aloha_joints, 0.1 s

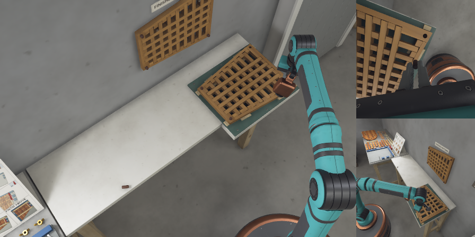R joints 45 10 86 1 84 -160, 560 -489 121, 1 1 -100, -90 -43 -1, 11. Camera 268 433 1419, 33 -32 -89, -70 -71 -1
[0.779, 0.172, 1.498, 0.012, 1.471, -2.792, 0.10]

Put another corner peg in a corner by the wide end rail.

[0.841, 0.220, 1.462, 0.003, 1.459, -2.814, 0.00]
